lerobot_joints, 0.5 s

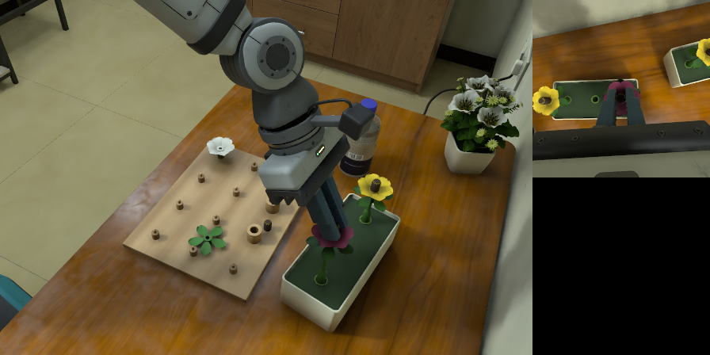R joints -36 48 83 144 -28 63, 676 377 180, 50 3 -86, 5 -100 0, 12. Torso joints 524. Camera 803 25 631, -38 58 -72, 81 58 4
{"j1.pos": -36.4, "j2.pos": 47.5, "j3.pos": 83.3, "j4.pos": 143.9, "j5.pos": -28.0, "j6.pos": 62.5, "grip.pos": 11, "t1.pos": 523.8}

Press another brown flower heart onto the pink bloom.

{"j1.pos": -36.4, "j2.pos": 47.4, "j3.pos": 83.4, "j4.pos": 143.9, "j5.pos": -27.9, "j6.pos": 62.6, "grip.pos": 24, "t1.pos": 523.8}
